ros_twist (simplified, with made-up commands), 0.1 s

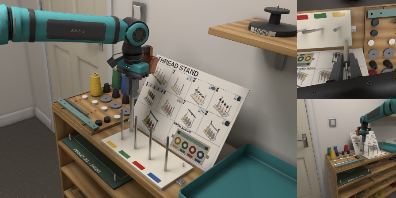R 584 -308 178, 0 0 -100, 13 99 0, 15. Camera -221 -841 648, 77 44 -46, 52 -86 4

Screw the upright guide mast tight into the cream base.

twist: {linear: {x: 0.000, y: 0.000, z: 0.000}, angular: {x: 0.00, y: 0.00, z: -2.01}}
gripper: {position: 0.007}
